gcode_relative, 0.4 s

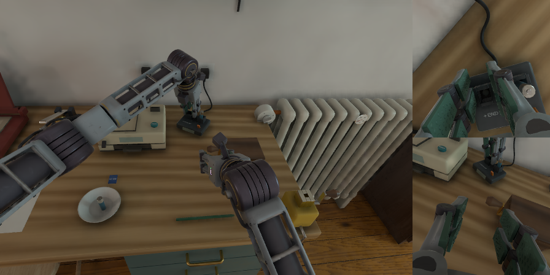R 588 184 139, 49 64 -59, 78 -62 -2, 50. L 801 443 63, 34 9 -94, 24 -97 0, 26. Camera 219 -31 603, 61 41 -67, 61 -78 8

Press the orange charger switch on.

T1 G91 G1 X18.3 Y58.3 Z-1.2 A3.4 B-3.2 C-8.7 S50.0
T2 G91 G1 X-25.2 Y-13.5 Z0.0 A0.0 B0.2 C-5.1 S16.2
